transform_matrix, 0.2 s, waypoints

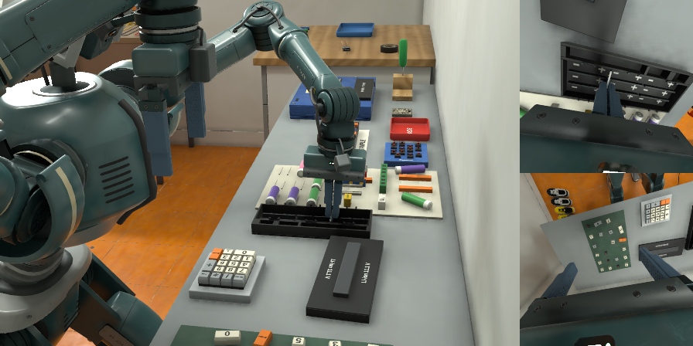R 319 -264 327, 0 0 -100, 0 100 0, 110. L 442 177 33, -5 0 -100, -100 -1 5, 2. Base. Camera 564 -907 577, -21 89 -39, 98 22 -4
right matrix: -1.000 0.000 0.000 0.319 0.000 1.000 0.001 -0.264 0.000 0.001 -1.000 0.327; gripper: 0.110
left matrix: 0.010 -0.999 -0.048 0.442 -1.000 -0.010 0.000 0.177 -0.001 0.048 -0.999 0.033; gripper: 0.002
base: 0.000 0.000 0.000

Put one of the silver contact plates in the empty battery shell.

right matrix: -1.000 0.000 0.000 0.319 0.000 1.000 0.000 -0.264 0.000 0.000 -1.000 0.327
left matrix: 0.010 -1.000 -0.004 0.440 -1.000 -0.010 -0.005 0.175 0.005 0.004 -1.000 0.029; gripper: 0.000
